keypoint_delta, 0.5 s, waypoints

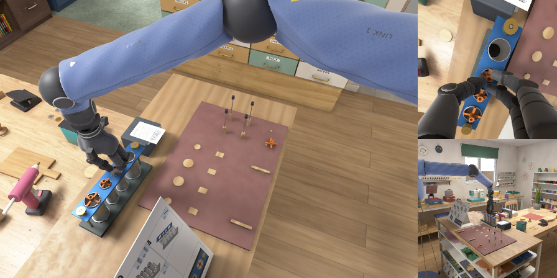R -291 767 505, 6 100 2, 99 -6 -12, 1, tips 0 -12 177, 15 16 178, -15 8 177. Base. Camera 909, 2 77 63, 100 -2 0

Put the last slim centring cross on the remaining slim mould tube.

R500500500492501501509499499t500495499i500505499m500505500
